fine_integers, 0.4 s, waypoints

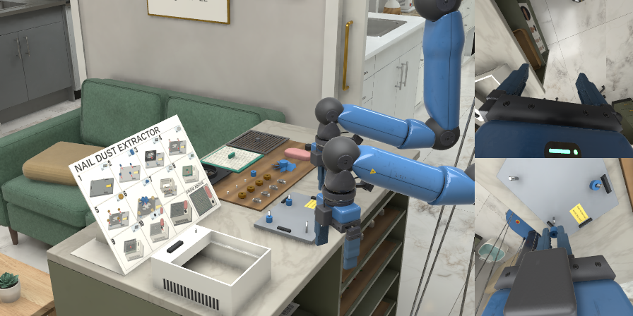R 317 -313 103, -1 0 -100, 0 -100 0, 16. L 532 31 154, 0 0 -100, 0 100 0, 94. Base. Camera 1209 930 864, -41 -82 -40, -89 45 -2
31750,-31272,10256,-31389,-39,95,1638,53159,3098,15351,1,-31414,-1,9400,0,0,0

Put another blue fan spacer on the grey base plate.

31741,-31178,7383,-31389,-39,97,838,53121,3108,15287,0,-31414,-1,9400,6,-32,13
